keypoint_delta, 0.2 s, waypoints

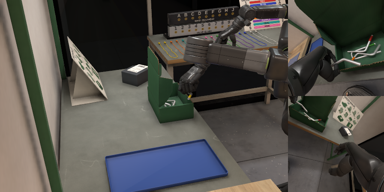R 405 596 1720, 0 100 0, -100 0 6, 60, tips 15 9 124, 23 84 125, 7 84 125, -10 40 66, -21 39 60. L 163 680 1381, 0 100 -1, 89 1 45, 0, tips 18 -36 106, 19 -55 108, 7 -45 63, -10 -42 56, -22 -41 51. Base. Camera 1646, -3 44 90, 100 6 0

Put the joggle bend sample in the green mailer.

R500501500t500499500i500501500m500500500r500500500l500500499 L486500558500501502500501503t501489495i502511493m500501500r500500500l501501501 B500500500
